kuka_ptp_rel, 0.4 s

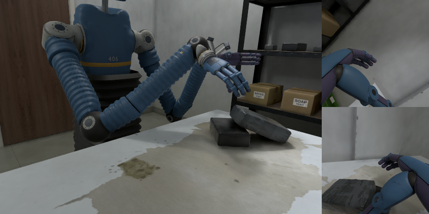R joints 59 5 -45 105 -10 -103 92, 819 74 901, 53 28 -80, 69 -70 20, 116, tips 15 -45 127, 23 129 130, 6 129 130, -11 130 125. L joints 22 18 5 137 5 -59 107, 694 317 1010, 84 -53 6, -54 -84 2, 116, tips 15 27 139, 23 -111 142, 6 -111 142, -11 -111 137. Torso joints 235. Camera 1174 -592 1048, -71 64 -28, 66 75 3

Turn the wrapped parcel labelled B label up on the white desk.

R: PTP_REL {A1 0.88, A2 -0.79, A3 -0.91, A4 -2.02, A5 0.06, A6 -0.54, A7 -0.62}
L: PTP_REL {A1 0.04, A2 -0.07, A3 -0.07, A4 0.06, A5 -0.11, A6 -0.06, A7 -0.01}
